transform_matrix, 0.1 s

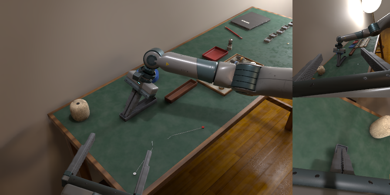R 842 -116 23, 24 45 -86, 97 -7 23, 4. L 561 185 293, 43 -90 -7, -89 -41 -21, 128. Camera 225 460 801, 51 -58 -64, -78 -63 -5
right matrix: -0.042 0.971 0.236 0.842 0.889 -0.072 0.452 -0.116 0.456 0.229 -0.860 0.023; gripper: 0.004
left matrix: -0.164 -0.888 0.430 0.561 -0.155 -0.407 -0.900 0.185 0.974 -0.214 -0.071 0.293; gripper: 0.128

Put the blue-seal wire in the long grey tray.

right matrix: -0.041 0.971 0.237 0.842 0.889 -0.073 0.452 -0.116 0.456 0.230 -0.860 0.023; gripper: 0.007
left matrix: -0.165 -0.888 0.429 0.561 -0.155 -0.407 -0.900 0.185 0.974 -0.215 -0.071 0.293
